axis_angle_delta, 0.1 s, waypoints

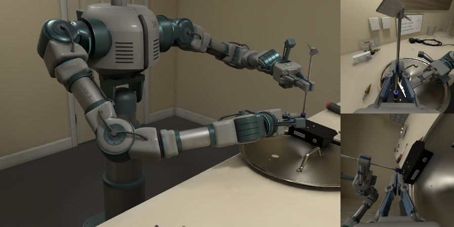R 519 234 80, 5 100 -9, 34 -10 -94, 1. L 530 280 171, 87 -47 -14, -48 -87 -9, 3. Base. Camera 964 -669 414, -69 65 -33, 68 73 2

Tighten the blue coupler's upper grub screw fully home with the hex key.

right position: -0.1 -0.1 0.0; rotation: 0.05 0.99 -0.10 9.9; gripper: 0.0
left position: 0.0 0.0 -0.3; rotation: -0.35 0.90 0.26 0.7; gripper: 0.0
